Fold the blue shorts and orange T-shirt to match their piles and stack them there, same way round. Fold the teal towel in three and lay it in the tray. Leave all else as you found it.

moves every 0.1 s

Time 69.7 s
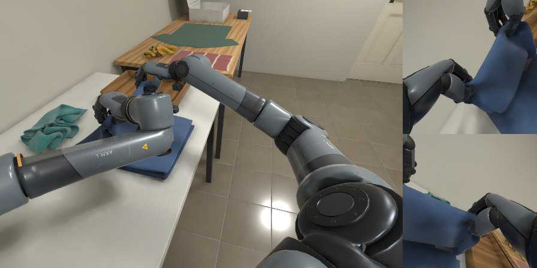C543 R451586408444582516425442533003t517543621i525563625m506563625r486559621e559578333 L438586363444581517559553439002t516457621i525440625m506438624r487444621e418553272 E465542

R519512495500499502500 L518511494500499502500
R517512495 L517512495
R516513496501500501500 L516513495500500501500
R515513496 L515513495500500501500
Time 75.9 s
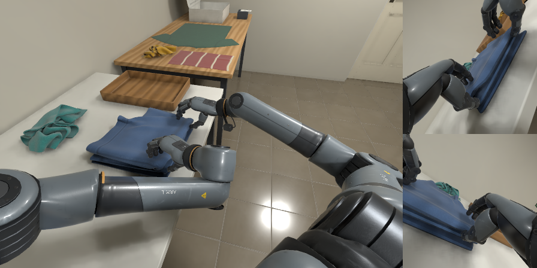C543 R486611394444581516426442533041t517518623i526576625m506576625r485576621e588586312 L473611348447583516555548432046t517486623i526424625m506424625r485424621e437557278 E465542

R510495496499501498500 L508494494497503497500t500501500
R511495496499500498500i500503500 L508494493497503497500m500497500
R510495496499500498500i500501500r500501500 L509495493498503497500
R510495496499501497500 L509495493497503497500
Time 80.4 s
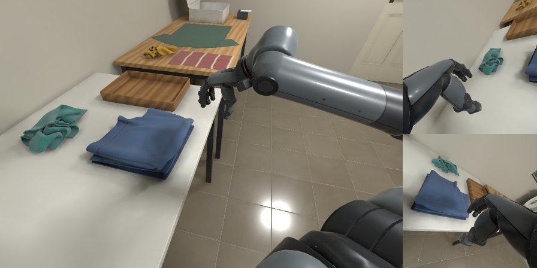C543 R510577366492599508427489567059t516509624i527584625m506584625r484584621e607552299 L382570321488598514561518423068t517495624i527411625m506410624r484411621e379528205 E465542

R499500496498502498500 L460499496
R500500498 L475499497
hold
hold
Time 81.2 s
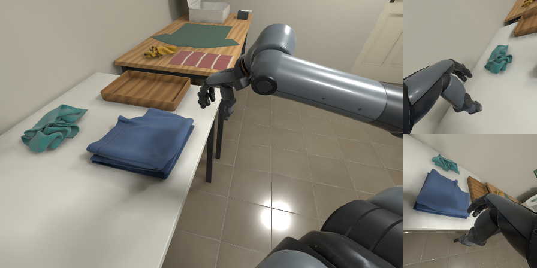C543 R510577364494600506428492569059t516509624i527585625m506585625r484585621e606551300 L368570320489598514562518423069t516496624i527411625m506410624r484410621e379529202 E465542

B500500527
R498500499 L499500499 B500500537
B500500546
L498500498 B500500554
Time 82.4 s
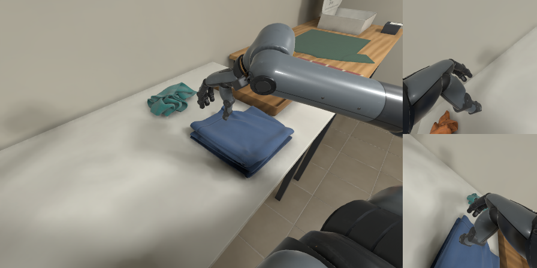C543 R509577364494600505428492569059t516509624i527585625m506585625r484585621e606551300 L367570319490599513562517424069t516496624i527411625m506410624r484410621e379529202 E465542

B500500573
B500500568
B500500563
B500500555
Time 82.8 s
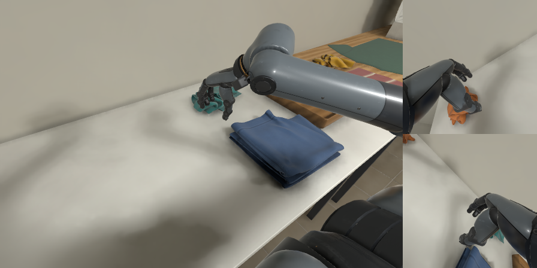C543 R509577364494600505428492569059t516509624i527585625m506585625r484585621e606551300 L368570319490599514562517424069t516496624i527411625m506410624r484410621e379529202 E465542

R501500500 B500500546
L501500501 B500500537
B500500528
R501500500 L501500501 B500500518
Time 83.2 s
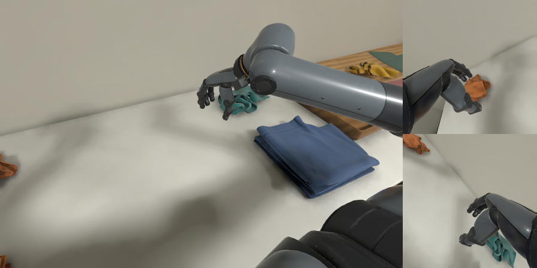C543 R509577364494600506428492569059t516509624i527585625m506585625r484585621e606551300 L368570320490599514562517424069t516496624i527411625m506410624r484410621e379529202 E465542

R502500500 L501500501
hold
hold
hold
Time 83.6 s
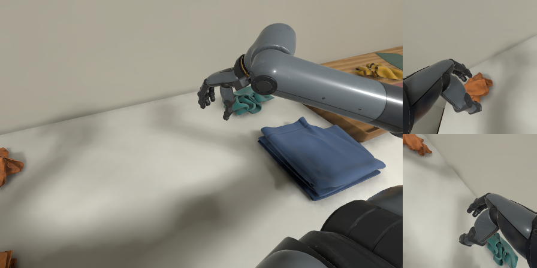C543 R510577364494600506428492569059t516509624i527585625m506585625r484585621e606551300 L368570320490599514562517424069t516496624i527411625m506410624r484410621e379529202 E465542

L500500500500501500500
hold
hold
E506500
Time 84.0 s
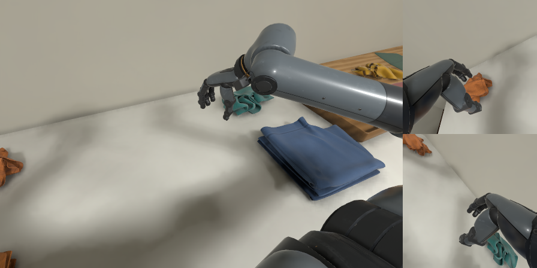C543 R510577364494600506428492569059t516509624i527585625m506585625r484585621e607551300 L368570320490599514562517423069t516496624i527411625m506410624r484410621e379529202 E465542

E528502
E561504
E592507
E612508
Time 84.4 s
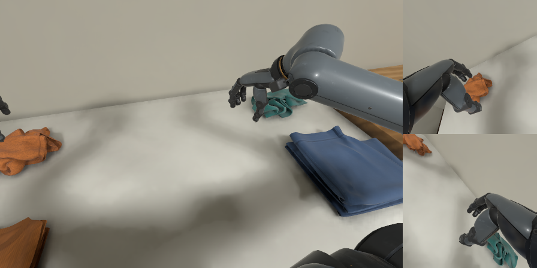C543 R537577359495600507444492582059t516509624i527585625m506585625r484585621e619551276 L390569345493599515544517412069t516496624i527411625m506410624r484410621e376529228 E477543

E614509
E598507
E566505
hold
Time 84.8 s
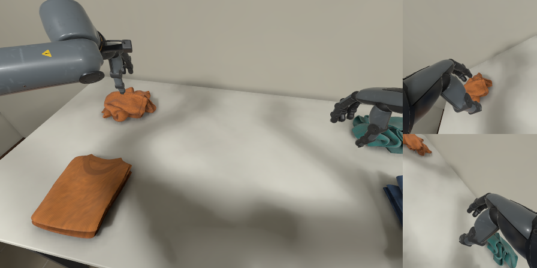C545 R589576331499600508484492598059t516509624i527585625m506585625r484585621e627550221 L449569382500599517503517401069t516496624i527411625m506410624r484410621e387528281 E502545

hold
hold
hold
hold
hold
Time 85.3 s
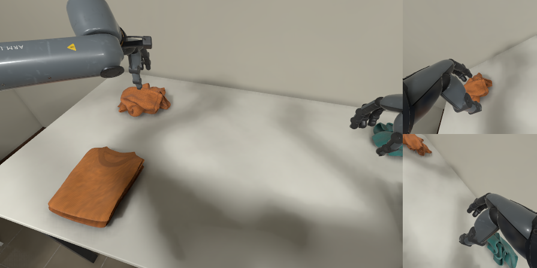C545 R594576327499600508489492599059t516509624i527585625m506585625r484585621e627550215 L457569384501599517498517401069t516496624i527411625m506410624r484410621e390528286 E505545

L499506505501501500500t500499500
L497513511502502500500t500496500i500501500m500501500r500502500
L496517514503503500500t501488500i500506500m500504500
L496517513503503499500t500498500i500503500m500503500r500503500
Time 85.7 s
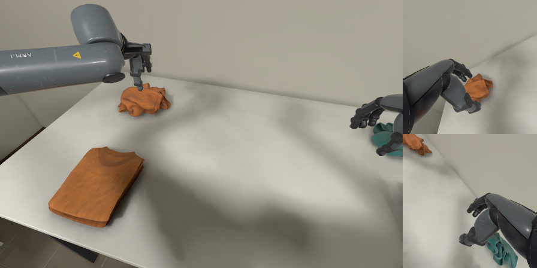C545 R594576327499600508489492599059t516509624i527585625m506585625r484585621e627550215 L456573388501598520495520402063t517492624i527413625m506412624r484412621e390530288 E505545

L496518513503502499500t500494500i500503500m500503500
L496519513504503500500t500502500r500502500
L496521513504503500500t500502500
L496522513503503499500t500501500i500502500m500502500r500502500
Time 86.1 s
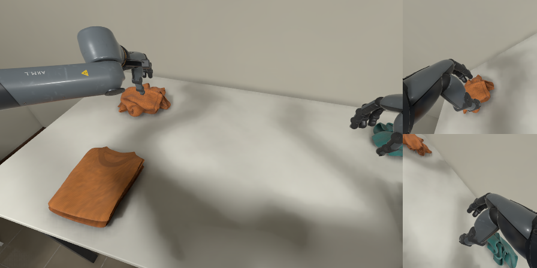C545 R594576327499600508489492599059t516509624i527585625m506585625r484585621e627550215 L454582394503597524491524403059t517490624i527415625m506414625r484414621e390535289 E505545

L496522513504503499500t500496500m500501500r500502500
L497522512504503500500t500498500m500502500
L497523511504503500500t500496500i500503500m500502500r500503500
L497523511504503499500t501488499i499508500m500505500r500504500
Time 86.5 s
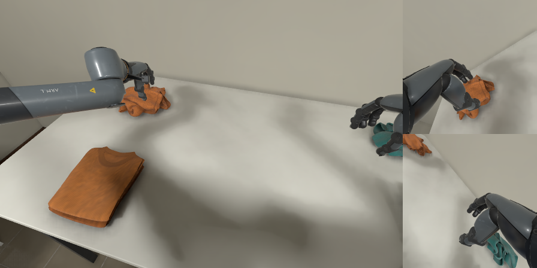C545 R594576327499600508489492599059t516509624i527585625m506585625r484585621e627550215 L453590399504596528487529405055t517488624i527417625m506416625r484416621e391541291 E505545

L497524510504504499500t500500499i500500499m500501500e502512504
L498524509504503500500t500493499i500504499m500504499r500502500
L498524507502502500500t499504500i500499500m500502500
L499523507r500501500
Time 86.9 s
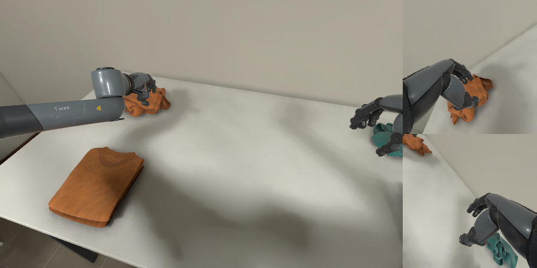C545 R594576327499600508489492599059t516509624i527585625m506585625r484585621e627550215 L452603404506594533482534408044t517481623i526422624m506421624r484420621e392547293 E505545

L499522507501500500500
L499523506i500501500m500501500r500502500
L499522504
L499521504i500501500
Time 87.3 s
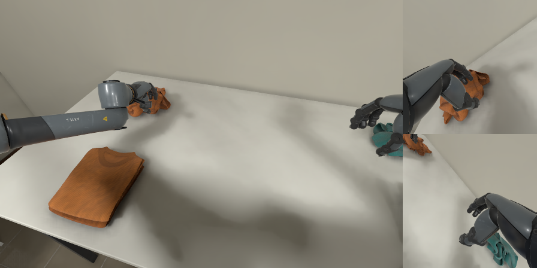C545 R594576327499600508489492599059t516509624i527585625m506585625r484585621e627550215 L452612406506594534482534408047t516485623i526421625m506421625r485421621e394554295 E505545

L500520504t500499500
L500518503
L500510501
L500504500
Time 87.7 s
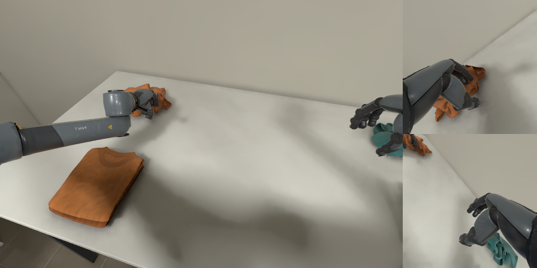C545 R594576327499600508489492599059t516509624i527585625m506585625r484585621e627550215 L452620407506594533482534408046t517485623i526422625m506422624r485421621e395559296 E505545

L500500500
hold
Lr500500499
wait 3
Lt500497500i500503500m500503500r500503500
Lt501494500m500502500r501506501
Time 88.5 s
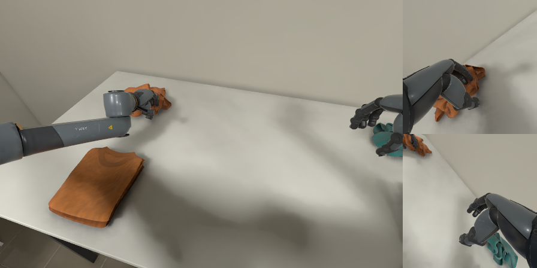C545 R594576327499600508489492599059t516509624i527585625m506585625r484585621e627550215 L452620408506594534482534408045t517484623i526422625m506422624r485422620e395559296 E505545

Lt500500501i500501500m500501500r500502501
Lt500496500i500503500m500502500r500503500
Lt501487498i499509499m500505499r500505500
Lt500498500i500503500m500503500r500502500
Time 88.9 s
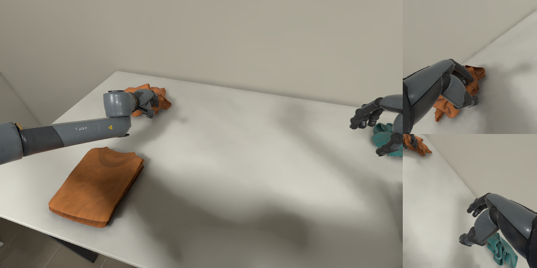C545 R594576327499600508489492599059t516509624i527585625m506585625r484585621e627550215 L452620408506594534482534408034t517477623i526428625m506426624r485427621e395559296 E505545

Lt500495499i500504499m500502500r500504500
Lt499505501i500498501r500499500
Lt500501500i500501500m500503500r500502500
Lt500498500i500501500m500501500r500504500
Lt500501500i500501500r500502500
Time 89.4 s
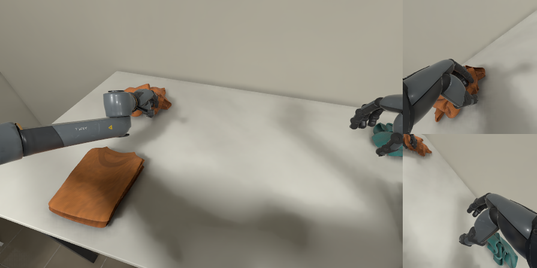C545 R594576327499600508489492599059t516509624i527585625m506585625r484585621e627550215 L452620408506594534482534408030t517476623i526430624m506429624r485430621e395559296 E505545

Lt500498500i500501500m500501500r500502500
Lt501491498i500505499m500503499r500503500
Lt500499500i500503500m500503500r500502500
Lt500498500i500502500m500501500r500503500
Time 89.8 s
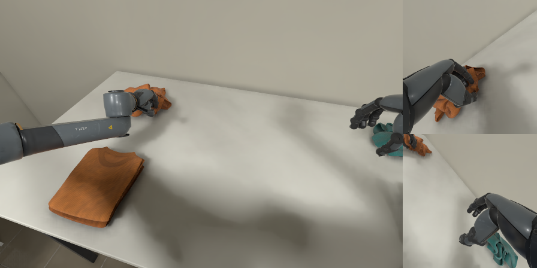C545 R594576327499600508489492599059t516509624i527585625m506585625r484585621e627550215 L452620408506594534482534408022t517471622i525433624m506431624r486433621e395559296 E505545

Lt501487497i499508498m500504499r500503500
Lt500501501i500500501m500502501r500499500
Lt500496499i500503499m500502500r500503500
Lt501491497i499507498m500504499r500504500
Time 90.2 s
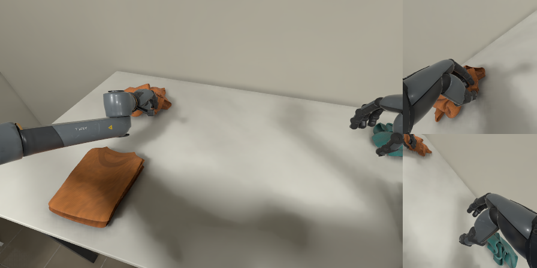C545 R594576327499600508489492599059t516509624i527585625m506585625r484585621e627550215 L452620408506594534482534408016t517468622i525436624m506433624r486435621e395559296 E505545

Lt502478492i499514496m500508498r500505500
Lt503477490i499513495m500508497
Lt502480491i499513495m500507498r500503500
Lt503481491i499515495m500506498r500503500
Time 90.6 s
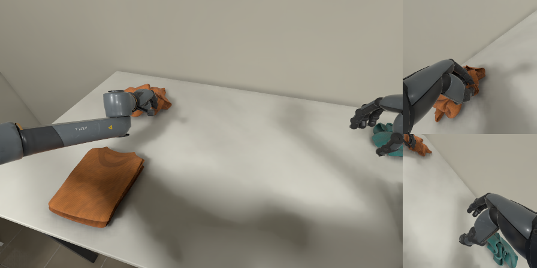C545 R594576327499600508489492599059t516509624i527585625m506585625r484585621e627550215 L452620408506594534482534408000t517456619i525441623m506440622r486440621e395559296 E505545

Lt503481491r500503500
Lt504480490i499517493m500506498r500503500
Lt504479489i499518493m500507498r500503500
hold
Lt504478489m500507498r500502500
Li498518493
Li498519492m500507497r500502500
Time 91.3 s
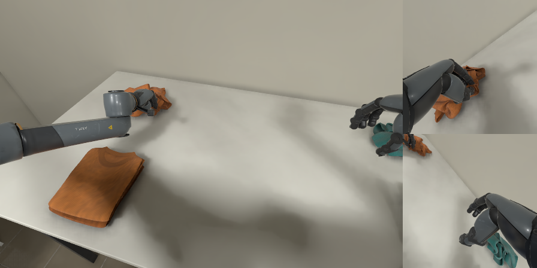C545 R594576327499600508489492599059t516509624i527585625m506585625r484585621e627550215 L452620408506594534482534408000t517456620i524442624m506442623r487446621e395559296 E505545

Lt504477488m500508497
Lt504476488
hold
Li498520492r500501500
Lt504476488
Lm500508496
Lt505475487i498521491m500509496r500501499
hold
Lr500501500
Lr500501500
Lt505474487
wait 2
L501487500500501500500r500501500
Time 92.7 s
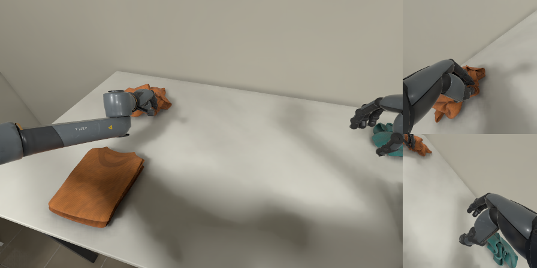C545 R594576327499600508489492599059t516509624i527585625m506585625r484585621e627550215 L452620407506594534482534408000t517456621i524442625m506443624r487448621e395559296 E505545

L503473501500502500500i498522490m500510496e497479499
L504467501501502499500e497475499
L504467500501502499500t505474486e497479499
L505466499500502500500r500501500
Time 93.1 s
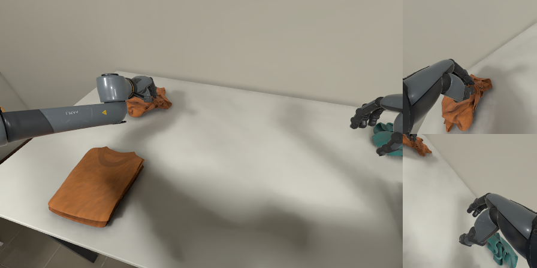C545 R594576327499600508489492599059t516509624i527585625m506585625r484585621e627550215 L453605408508593535479536409000t517456621i524442625m506443624r487449621e394550296 E505545

L506464499500503500500
L506465499501503500500
L507464498501502500500
L508463498501502500500
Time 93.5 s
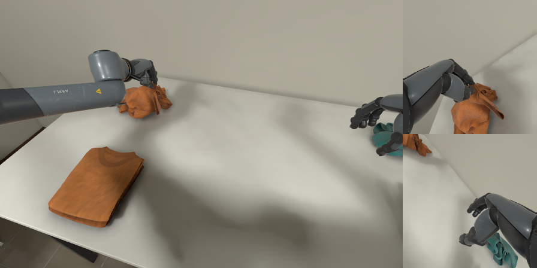C545 R594576327499600508489492599059t516509624i527585625m506585625r484585621e627550215 L456589407509593535476537410000t517456621i524442625m506443624r487450621e393542295 E505545

L509463498501503500500
L509463496502503499500e500481496
L510462495503503499500e500483496
L513462494503503499500e500485496
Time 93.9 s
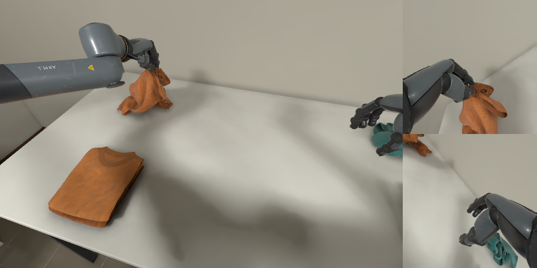C545 R594576327499600508489492599059t516509624i527585625m506585625r484585621e627550215 L461573406512592538473540413000t517456621i524442625m506443624r487450621e393534293 E505545

L514462493503503498500e500487496
L516461492504504498500e500488496
L517462490504504499500e500490496
L518462489504503499500e501490497
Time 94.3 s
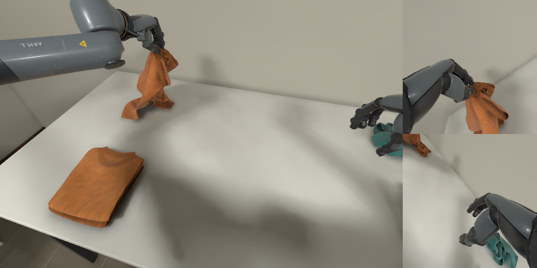C545 R594576327499600508489492599059t516509624i527585625m506585625r484585621e627550215 L467558402516589542469545416000t517456621i524442625m506443624r487450621e393529291 E505545

L520462488504503498500e502488497
L520462488504503498500
L521462487504503499500
L521463487504504499500
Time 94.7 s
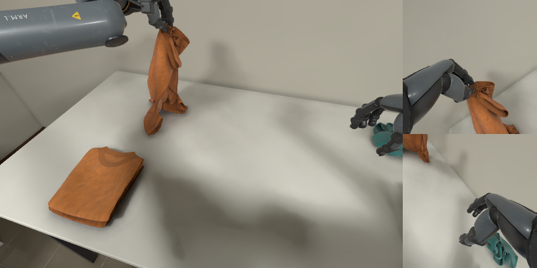C545 R594576327499600508489492599059t516509624i527585625m506585625r484585621e627550215 L477539396520586547466552421000t517456621i524442625m506443624r487450621e395524291 E505545

L521463487504504498500
L521463487504503498500
L520464487504503499500e507487501
L520464487504504499500e507486500
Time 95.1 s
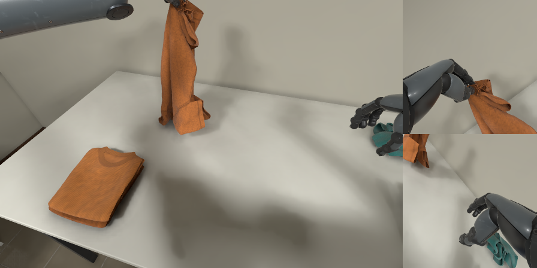C545 R594576327499600508489492599059t516509624i527585625m506585625r484585621e627550215 L487523391525582551464557426000t517456621i524442625m506443624r487450621e397520291 E505545

L519464487503504498500
L519465488503504498500
L518466488503504498500
L518467488503503498500
